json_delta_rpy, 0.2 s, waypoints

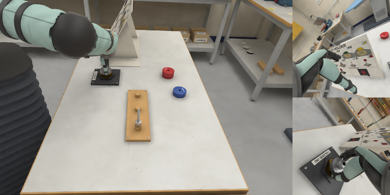R 412 -241 42, 0 -1 -100, 54 84 -1, 40, tips 13 14 104, 21 67 105, 5 67 105. L 460 -82 333, 0 0 -100, -100 0 0, 81, tips 13 10 103, 18 -89 104, 3 -90 105. Base. Camera 19 -908 525, 54 55 -64, 74 -67 5

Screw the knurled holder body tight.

{"right": {"position": {"x": -1.0, "y": 1.3, "z": -0.8}, "rotation": {"roll": 0.0, "pitch": 0.1, "yaw": -20.5}, "grip": 0.31, "thumb": {"thumb_x": 0.9, "thumb_y": 14.0, "thumb_z": -2.0}, "index": {"index_x": -1.2, "index_y": -9.2, "index_z": -1.1}, "middle": {"middle_x": -0.8, "middle_y": -7.9, "middle_z": -2.0}}, "left": {"position": {"x": 0.5, "y": -0.7, "z": -0.3}}}
